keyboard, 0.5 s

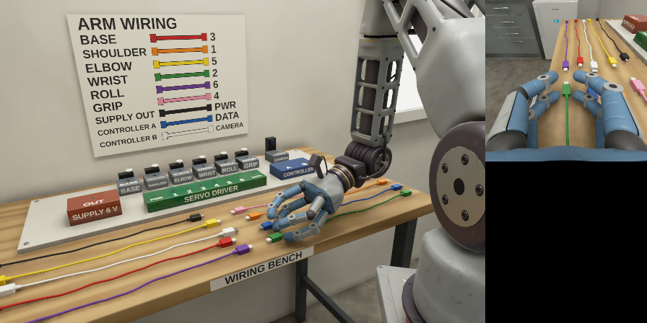R 66 343 579, -81 39 -44, -48 -1 88, 22, tips 18 -19 147, 18 19 147, -18 19 146, -18 -19 147. Camera 376, -1 34 94, 100 4 0

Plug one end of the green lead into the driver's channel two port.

> a2 s1 x9 thumb 0 5 0 index 0 -6 -1 middle 0 -4 -1 ring 0 5 0
